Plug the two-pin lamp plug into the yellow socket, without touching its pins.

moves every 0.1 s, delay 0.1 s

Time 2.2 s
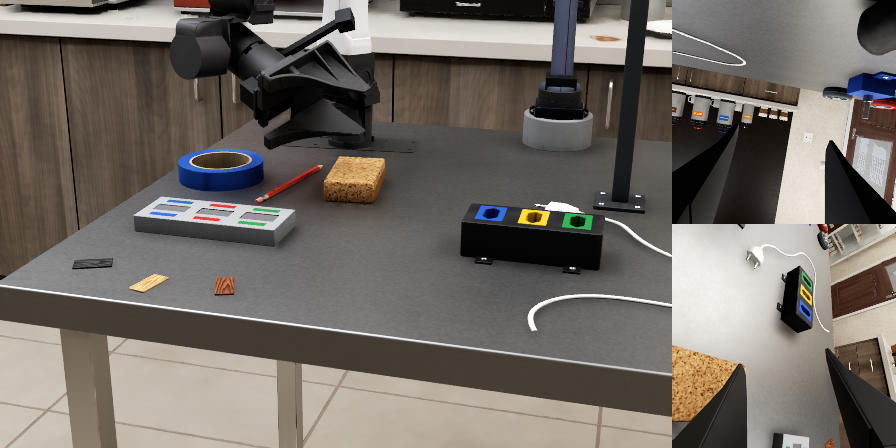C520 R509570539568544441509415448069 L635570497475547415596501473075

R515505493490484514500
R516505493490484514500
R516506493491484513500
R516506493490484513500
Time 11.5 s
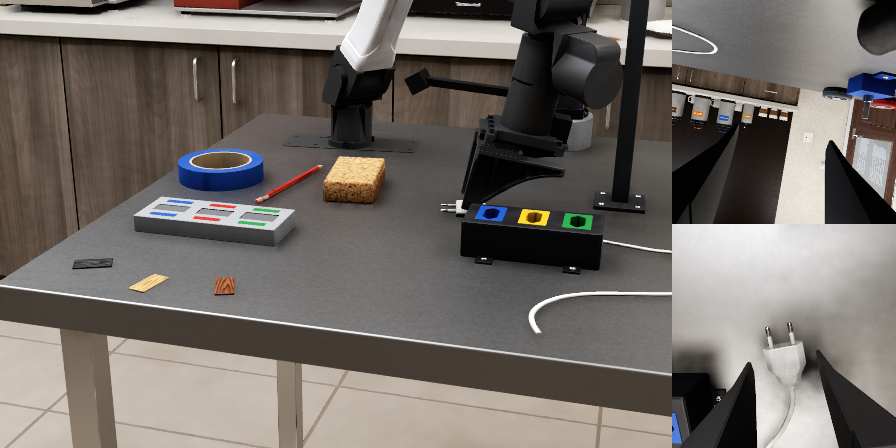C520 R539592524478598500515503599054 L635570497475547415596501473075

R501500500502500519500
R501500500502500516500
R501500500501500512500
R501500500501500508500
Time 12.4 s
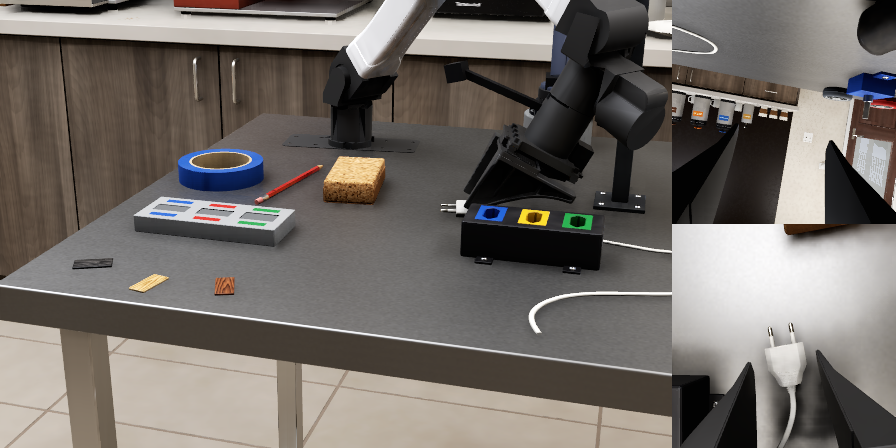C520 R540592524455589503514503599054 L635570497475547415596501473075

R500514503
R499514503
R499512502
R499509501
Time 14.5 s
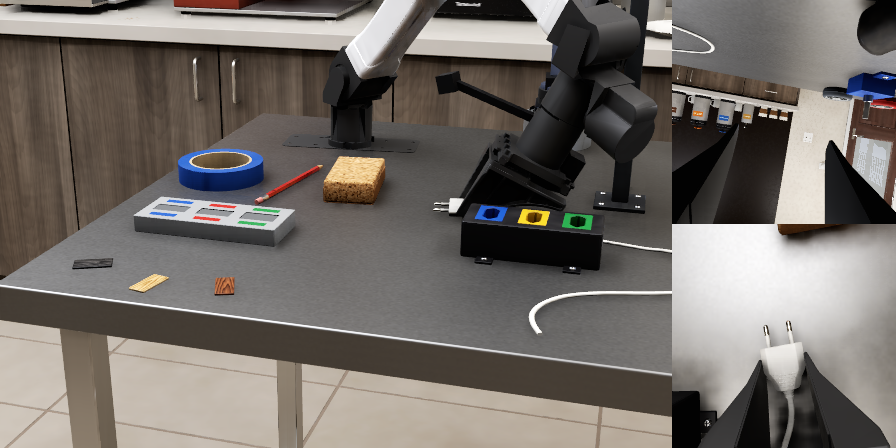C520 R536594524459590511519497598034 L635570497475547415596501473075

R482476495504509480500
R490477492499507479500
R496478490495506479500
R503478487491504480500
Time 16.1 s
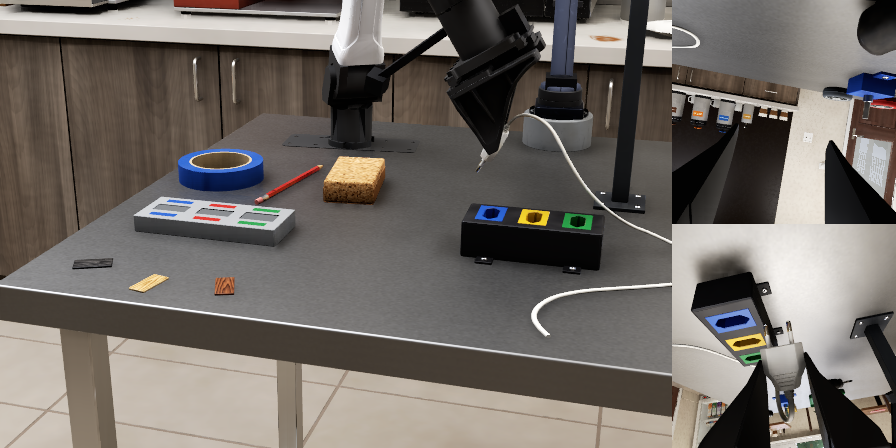C520 R544571506554583484532498595034 L635570497475547415596501472075

R512497477491502478500
R514501476491501478500
R516505477492500479500
R515506481494499482500
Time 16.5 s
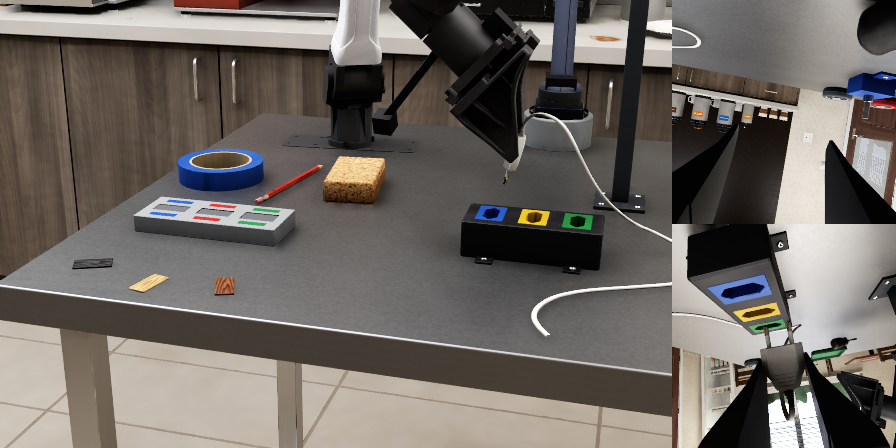C520 R549571498572564475533499594034 L635570497475547415596501473075

R511509488497499487500
R505510496500499493500
R502509500
R500507501502500498500
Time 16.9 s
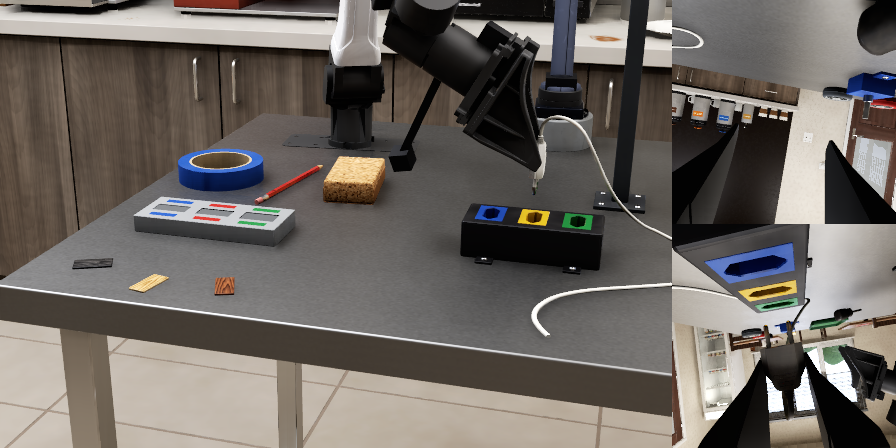C520 R553571492582549471532501595034 L635570497475547415596501473075

hold
hold
hold
R499510500
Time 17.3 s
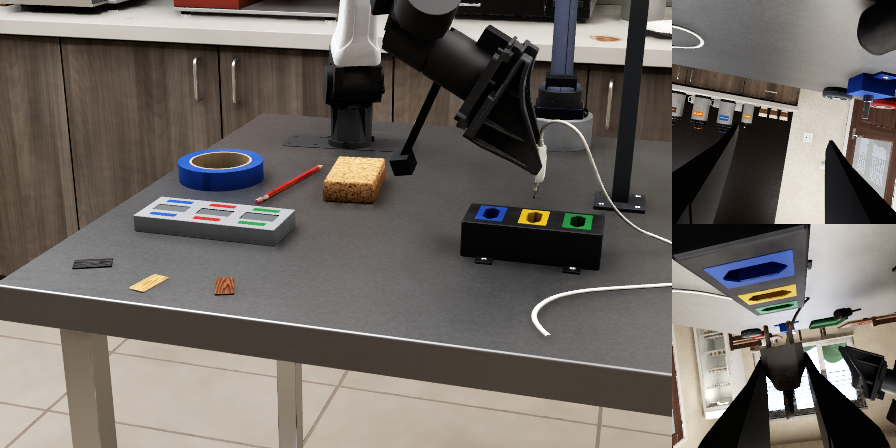C520 R553571492583548471532501595034 L635570497475547415596501473075

R499514500502500498500
R499517500
R499516500502500498500
R499514500
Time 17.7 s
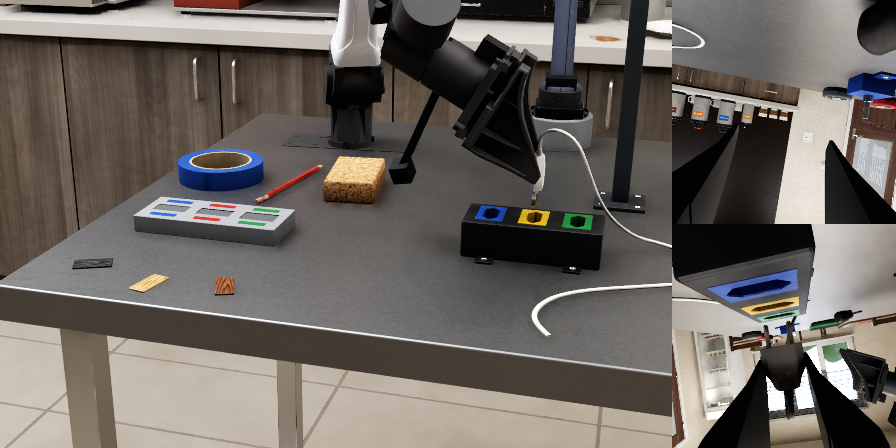C520 R553574492583548472533500595034 L635570497475547415596501473075

R499511500
R500508501
R500506501
hold
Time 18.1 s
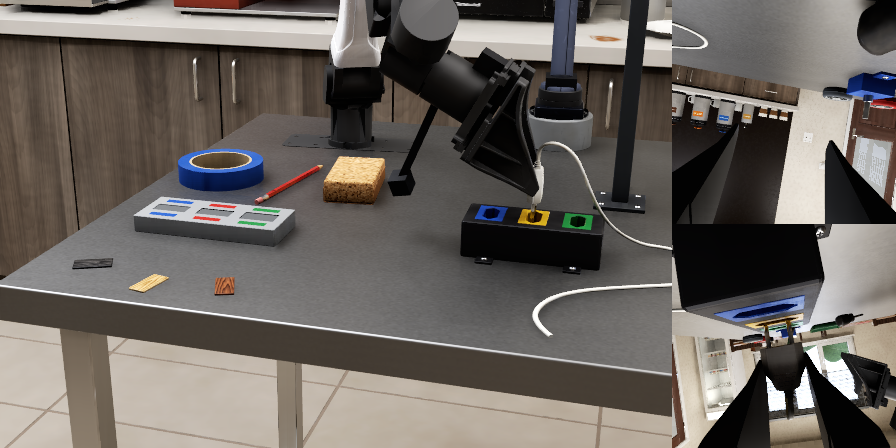C520 R553577492583548472533500595034 L635570497475547415596501473075

hold
R500508501
R499511501
R499512501
R499512501
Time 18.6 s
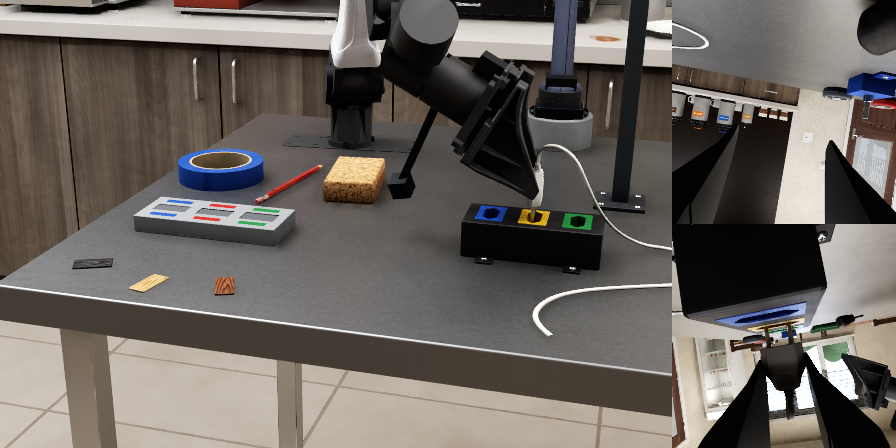C520 R553578492583548472533500595034 L635570497475547415596501473075

R500511501
R500511502
R500511502
R500510501
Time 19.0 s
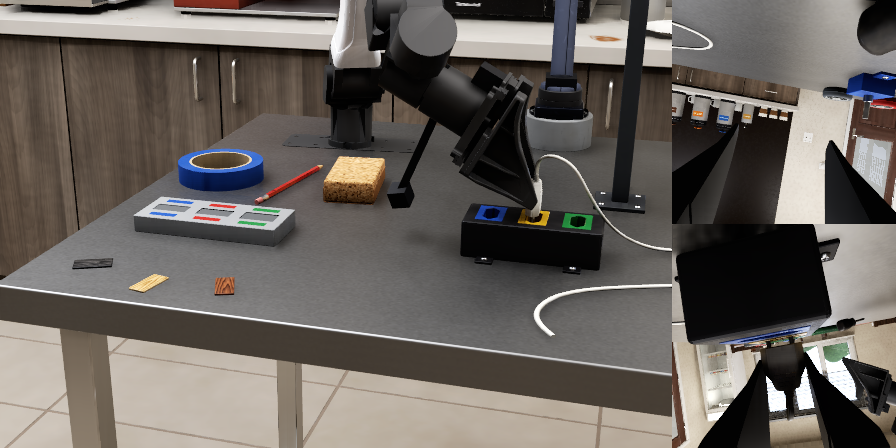C520 R553581492583548472533499595034 L635570497475547415596501473075

R500509501
R500511502502500499500
R498518506505501501500
R495527509507502503500
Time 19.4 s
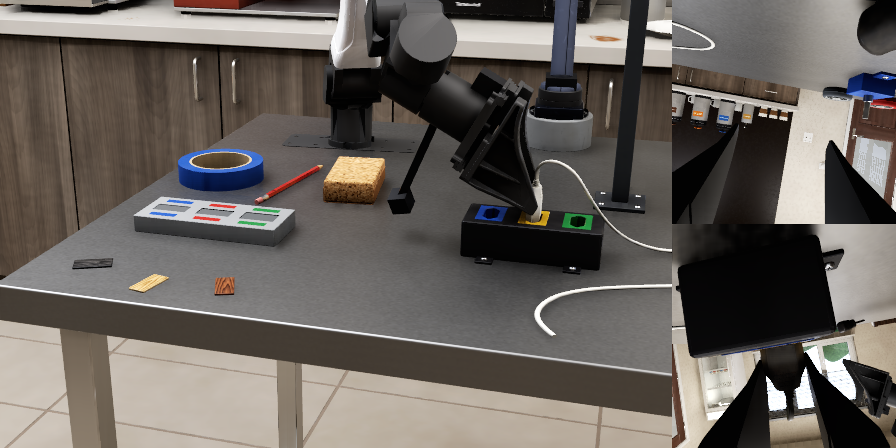C520 R553582492583547471532500595034 L635570497475547415596501473075

R492535513510503505500
R490541517513504506500
R489542518
hold
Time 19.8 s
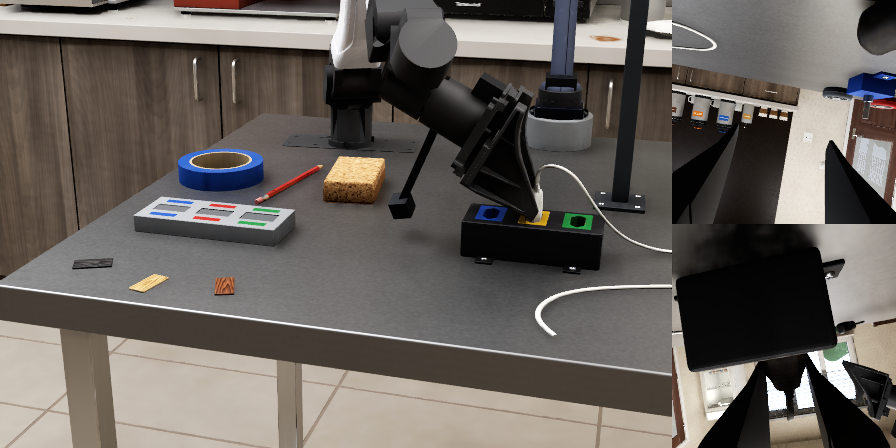C520 R553584492583548472533499595034 L635570497475547415596501473075

R491540518514503506500
hold
hold
R495519510507502503522
R501502503501500501500
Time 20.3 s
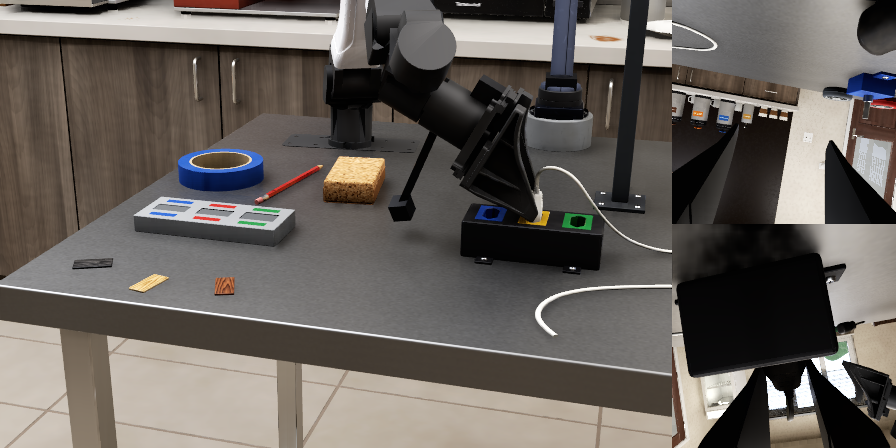C520 R553584492583547471533500595034 L635570497475547415596501473075

R500498500501500505500
R500496500503500510500
R500495499505500516500
R500493497505500518500
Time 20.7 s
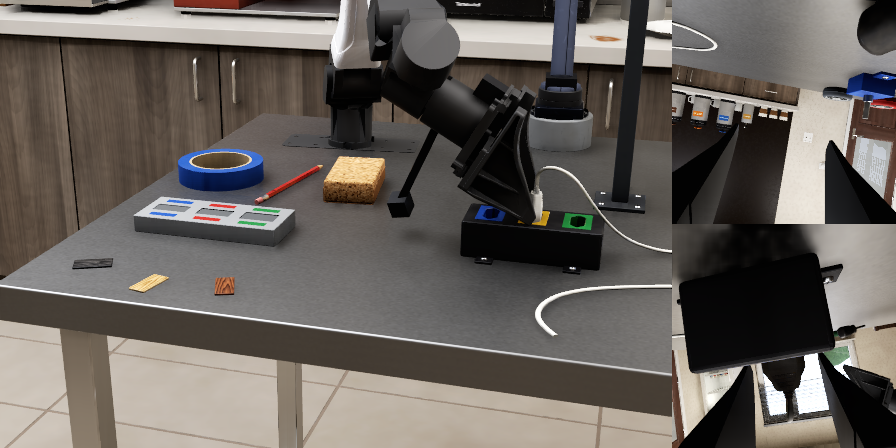C520 R553584493581551473532500595056 L635570497475547415596501472075

R500494497505500519500
R500497498506500519500
R500500500507500519500
R500500500507500519500
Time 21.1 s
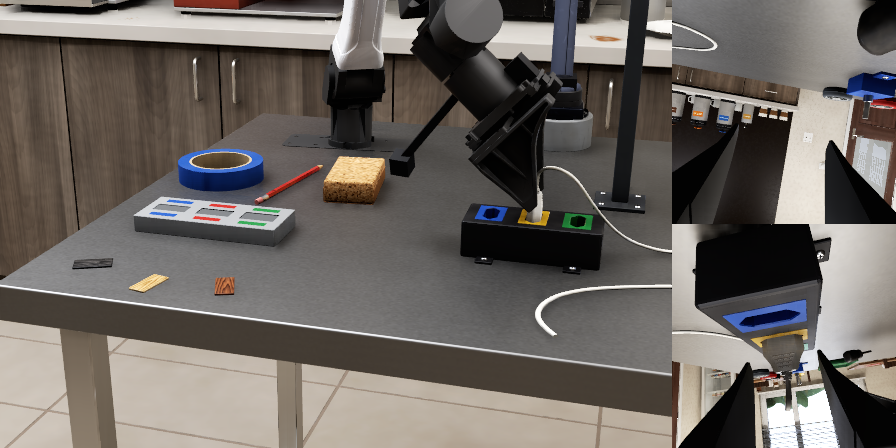C520 R553581492567570476533501595056 L635570497475547415596501473075

R500500501507500519500
R500500500507500519500
R500501500505500516500
R501501501504500512500
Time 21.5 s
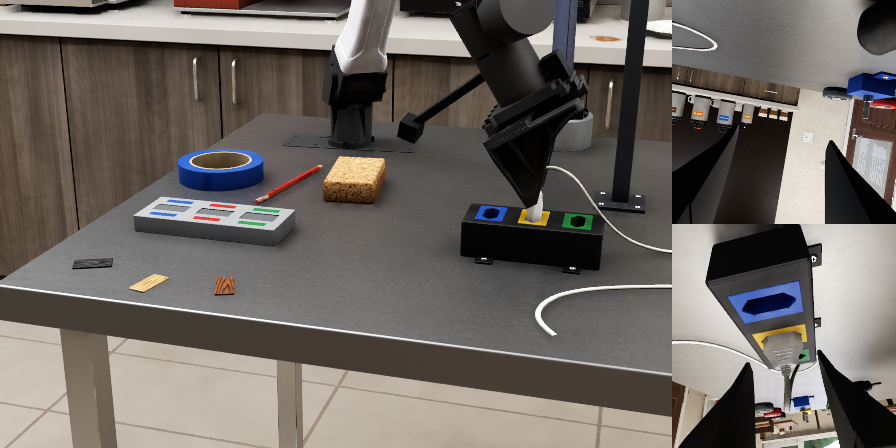C520 R553580492549586483533500594056 L635570497475547415596501473075

hold
hold
hold
R501505500501500502468
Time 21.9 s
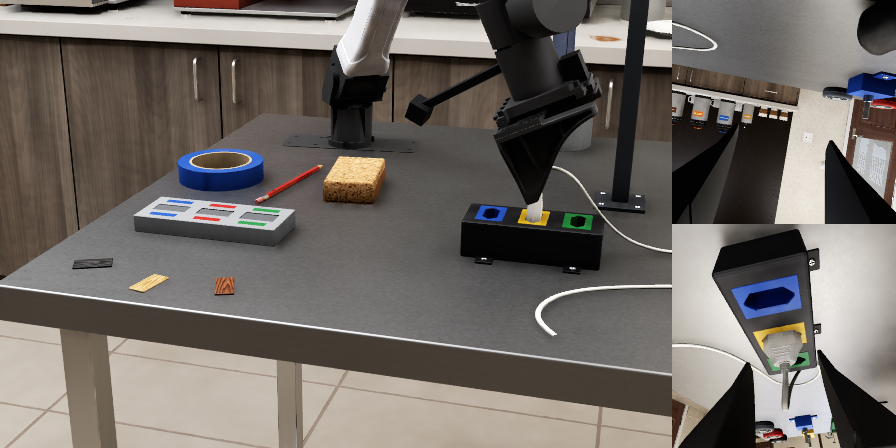C520 R553579492540590485533501594056 L635570497475547415596501473075

R501506500
R501509501
R501511502
R499516505503500501500
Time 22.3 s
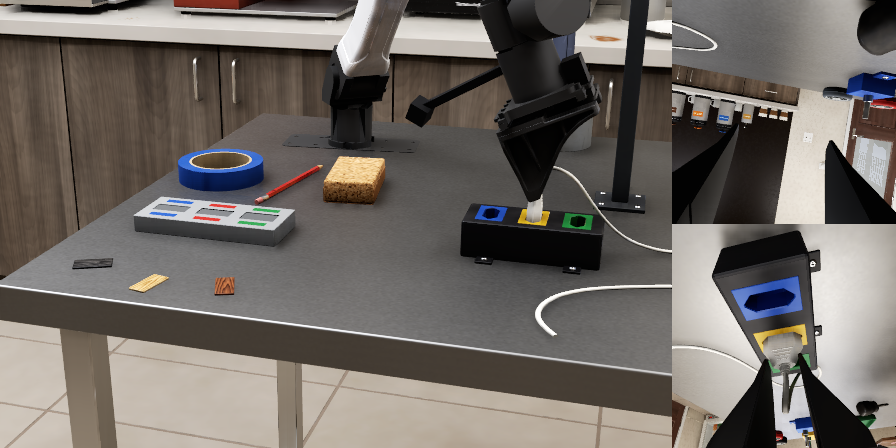C520 R553580492539591485533502595025 L635570497475547415596501472075

R496522508505500502500
R495530513508500504500
R494537517511500505500
R491545522513500507500
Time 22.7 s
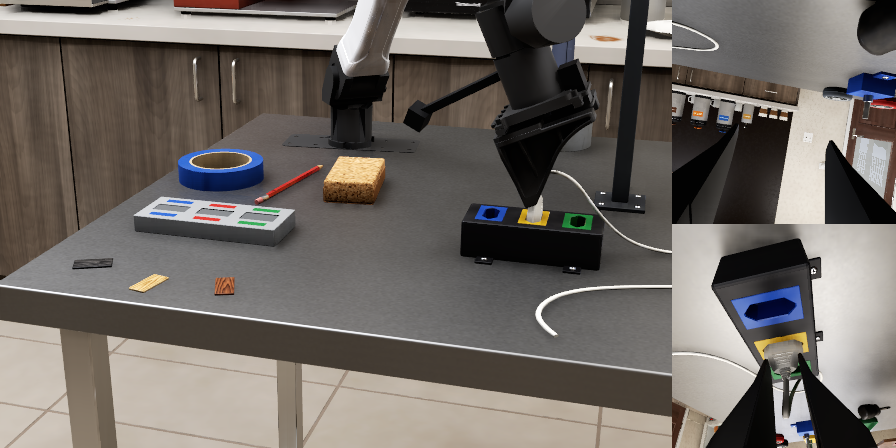C520 R553582492539591486533501594024 L635570497475547415596501473075

R489553526516500508500
R487557530518500509500
R486561534520500510500
R484565537522500511500
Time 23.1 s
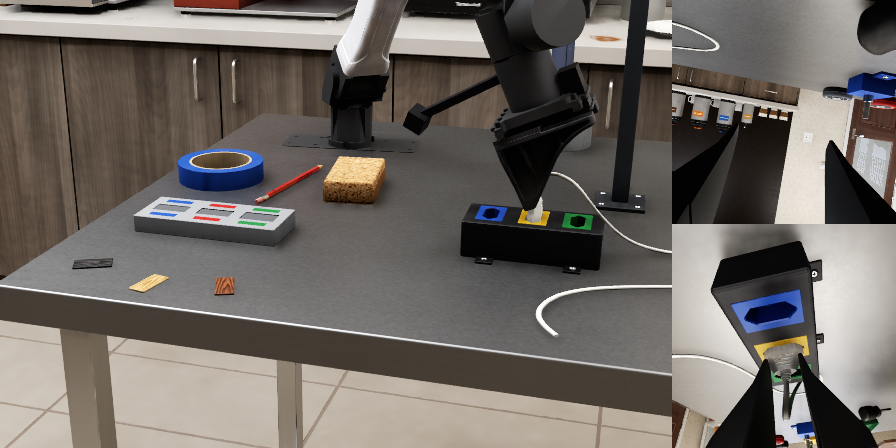C520 R552583493538591486533501594025 L635570497475547415596501473075

R482565540524500512500
R482565540
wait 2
R486548530518500509500
R490531520512500506500
R495514512507500504500
R498498505502500501514
R496485508501500501500
R495473515501500501523
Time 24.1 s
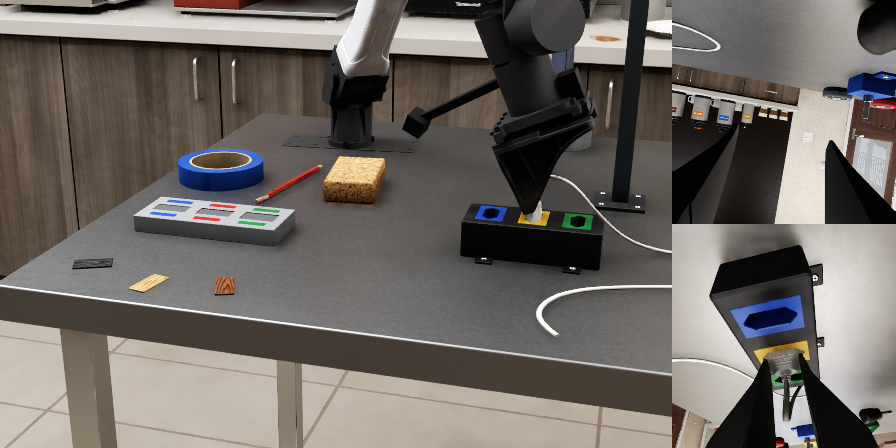C520 R552583492539591485534501594032 L635570497475547415596501472075

R491457521
R491445523497500499515
R491451523
R492467521
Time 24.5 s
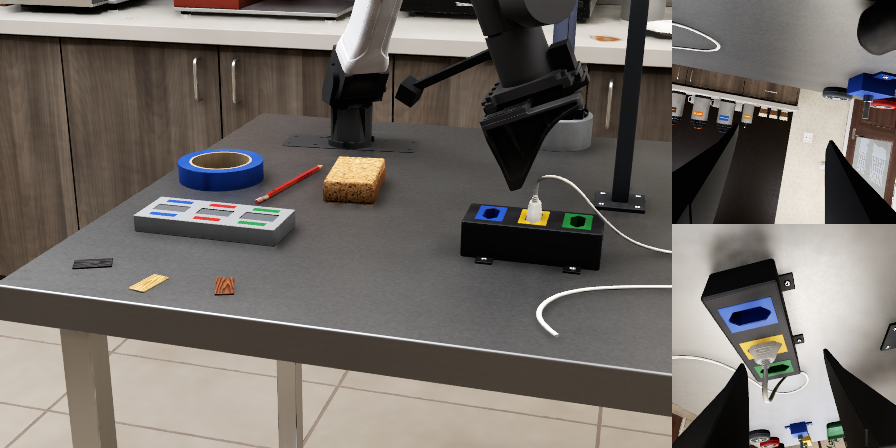C520 R549574499538592488534499594070 L635570497475547415596501473075

R495485515
hold
hold
hold
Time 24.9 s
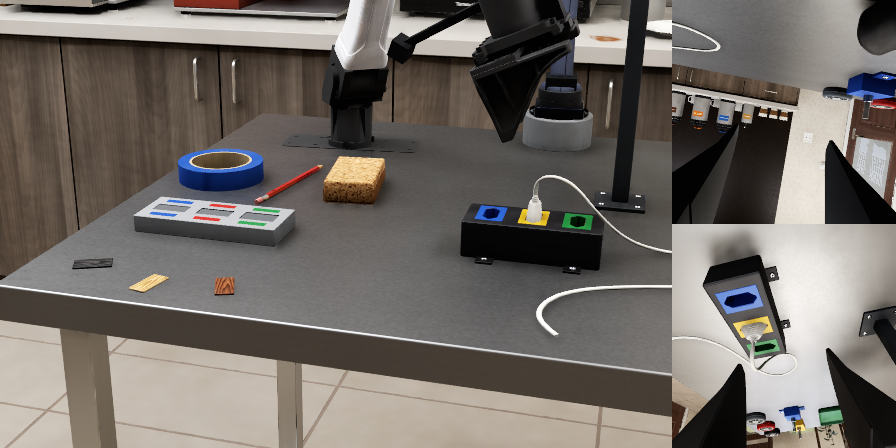C520 R548565504538591486533500594070 L635570497475547415596501473075

hold
hold
hold
hold
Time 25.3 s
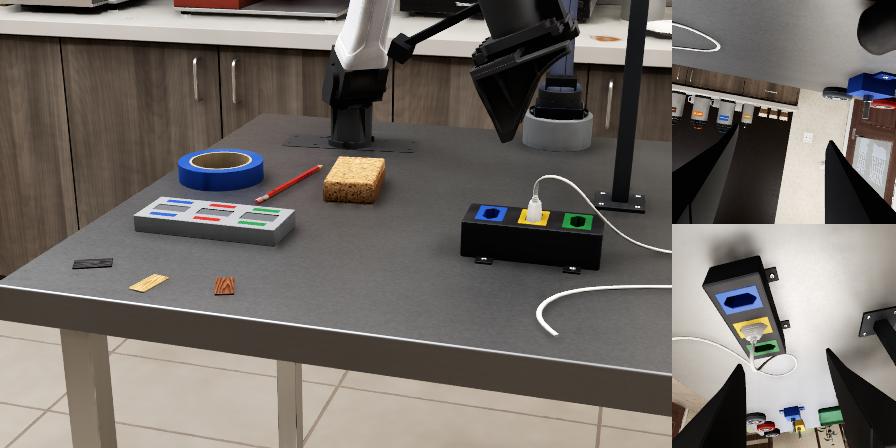C520 R548566504538591486534500594070 L635570497475547415596501473075

hold
hold
hold
hold
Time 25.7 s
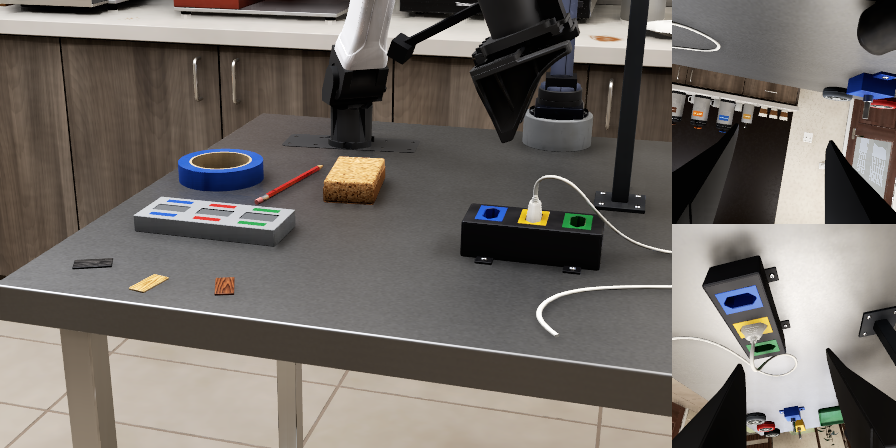C520 R548566504538591486534500594070 L635570497475547415596501473075

done
